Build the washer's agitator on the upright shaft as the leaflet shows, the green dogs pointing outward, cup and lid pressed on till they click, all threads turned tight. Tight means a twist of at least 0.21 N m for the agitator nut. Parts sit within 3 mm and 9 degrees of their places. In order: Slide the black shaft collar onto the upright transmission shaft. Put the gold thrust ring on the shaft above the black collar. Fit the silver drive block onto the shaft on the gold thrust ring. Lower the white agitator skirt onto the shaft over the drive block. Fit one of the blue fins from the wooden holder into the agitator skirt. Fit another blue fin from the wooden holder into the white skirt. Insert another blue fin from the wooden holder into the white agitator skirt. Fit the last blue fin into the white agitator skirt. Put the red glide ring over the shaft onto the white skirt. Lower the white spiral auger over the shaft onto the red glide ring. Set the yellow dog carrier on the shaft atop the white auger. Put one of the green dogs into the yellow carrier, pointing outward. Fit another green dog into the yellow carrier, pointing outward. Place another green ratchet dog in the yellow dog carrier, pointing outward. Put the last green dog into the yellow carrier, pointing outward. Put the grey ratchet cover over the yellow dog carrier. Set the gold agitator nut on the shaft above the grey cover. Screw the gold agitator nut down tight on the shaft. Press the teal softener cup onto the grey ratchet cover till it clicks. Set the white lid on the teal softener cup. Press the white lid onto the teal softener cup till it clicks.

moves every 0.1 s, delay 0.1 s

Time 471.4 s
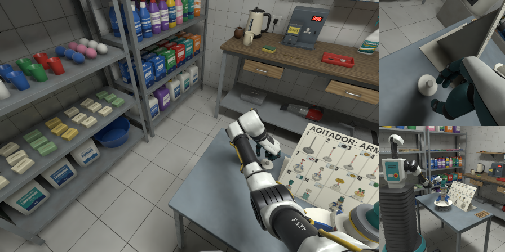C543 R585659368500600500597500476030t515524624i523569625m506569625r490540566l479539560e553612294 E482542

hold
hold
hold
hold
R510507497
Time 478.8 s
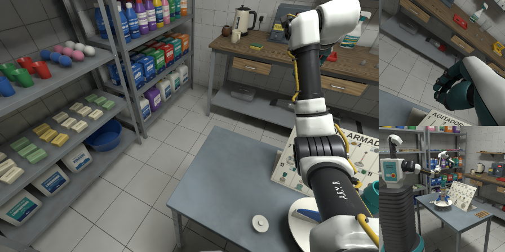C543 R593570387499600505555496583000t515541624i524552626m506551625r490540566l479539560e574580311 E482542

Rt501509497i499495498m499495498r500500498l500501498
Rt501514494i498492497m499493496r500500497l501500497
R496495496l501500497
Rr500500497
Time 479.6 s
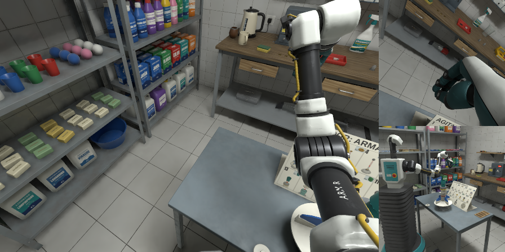C543 R594569388499600506555496583000t515544623i524550625m506549624r490540560l479540555e576580310 E482542

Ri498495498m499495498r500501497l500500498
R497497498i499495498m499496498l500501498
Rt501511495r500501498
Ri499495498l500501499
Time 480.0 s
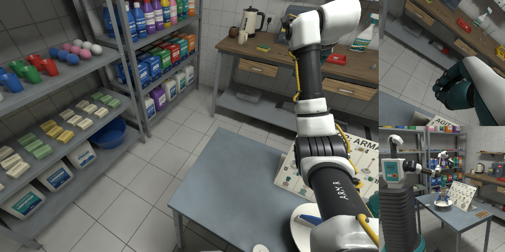C543 R593570388499600505555496583000t515544623i524550625m505549625r490541557l478541552e575580310 E482542

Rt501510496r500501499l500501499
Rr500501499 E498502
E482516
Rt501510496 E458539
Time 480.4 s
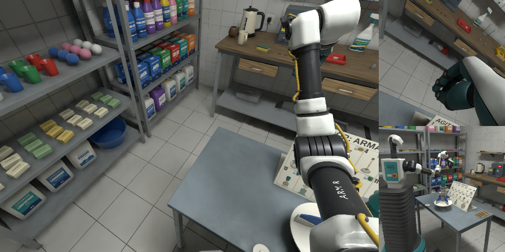C544 R593570388499600505555496584000t515544623i525550625m505549624r490542556l478542551e575580310 E482542

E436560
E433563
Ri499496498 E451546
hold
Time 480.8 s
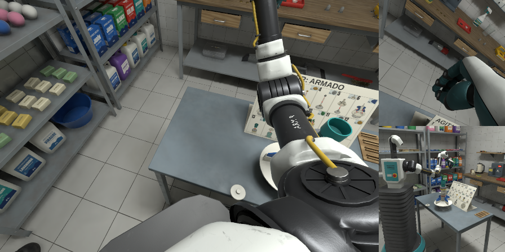C556 R553565410498600505534496594000t515544623i525550625m505549624r490543556l478542551e553576330 E468555

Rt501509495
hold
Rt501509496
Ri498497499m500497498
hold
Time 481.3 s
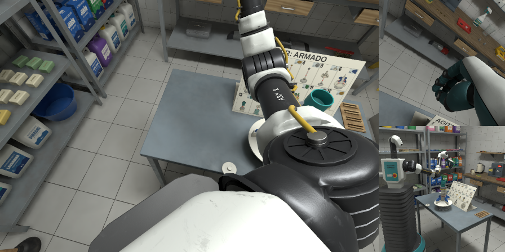C559 R542564414497600505528496596000t515544622i525550625m505549624r490543556l478542551e547575334 E465558

R499498497t501509496i499497499
R494501489502499496500t500502498i500501500m500501500r500499502l500499501
R489504480503498491500t499491501i501508501m499510502r500498506l500499503
R484509473504497488500t499484502i501515502m500516502l501498506
R485511473504497489500i501513501m501514501
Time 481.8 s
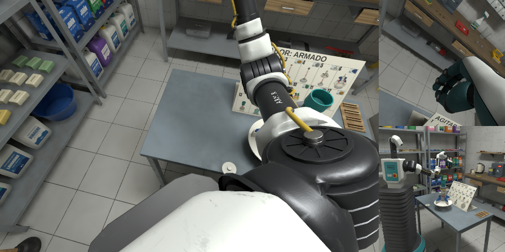C559 R539565410504600507526492596000t515540622i525555625m504555625r490541560l478541553e547578333 E465558

R490508481i499507500r500500502
R496503492m501502500r500500502l500500502
Rr500500502
Rr500500502l500500502
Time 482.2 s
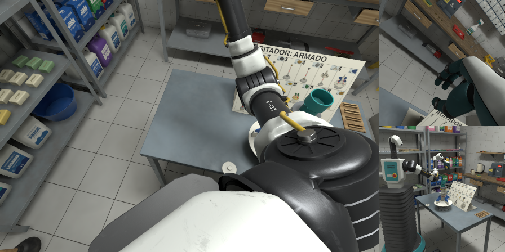C559 R537568404512599511523487596022t514528624i525565626m505566626r490541563l479539557e546585329 E465558

Rt500501501m500499500r500500502
R499497498500500499500i499499500r500500502 B500502498
Rt501501500i499499499m501499499 B500506490
B501513479
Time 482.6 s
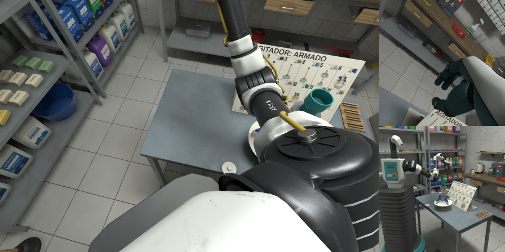C559 R536569404512599510523487596021t514529625i524565626m506565626r490540566l478539559e545585329 E465558

B501520467
B502527457
B503532448
R499498498 B504538438
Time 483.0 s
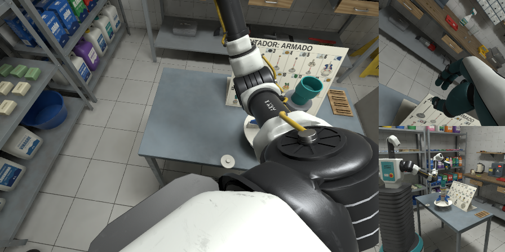C559 R536568404512599510523487596020t515529624i524564625m506564625r490541566l478539559e543585331 E465558

B504542430
B504545424
B505547421
B506550417
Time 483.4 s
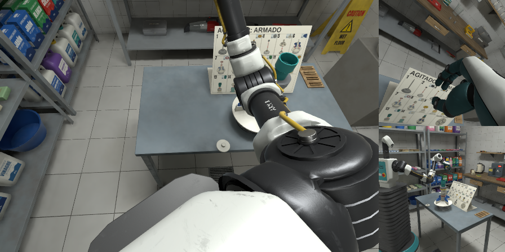C559 R536568404512599510523487596020t515529624i524564625m507564625r490541566l478539559e543585332 E465558

B506550417
B505550418
B505549420
B505546423
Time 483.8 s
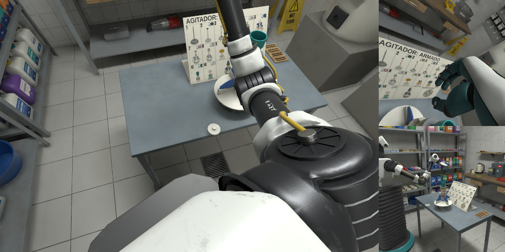C559 R536568405512599510523487596020t515529624i524564625m507564625r490541566l478539559e544585332 E465558

B505543428
B504539436
B503535443
B502529451
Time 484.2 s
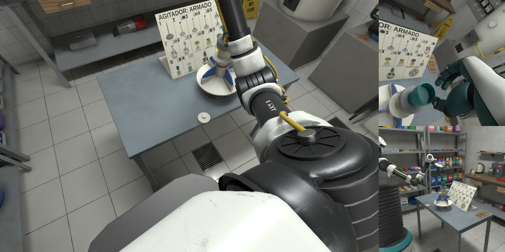C559 R537568405512599510523487596020t515529624i524564625m507564625r490541566l478539559e545585332 E465558

B502522462
B501516474
B500509486
hold
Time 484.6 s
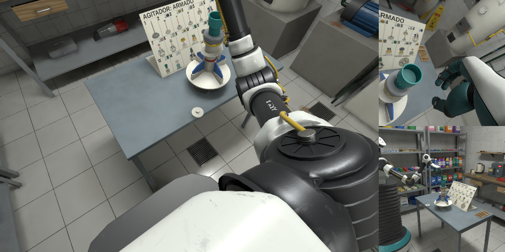C559 R537568405512599510523487596020t515529624i524564625m507564625r490541566l478539559e546585330 E465558

hold
hold
hold
hold
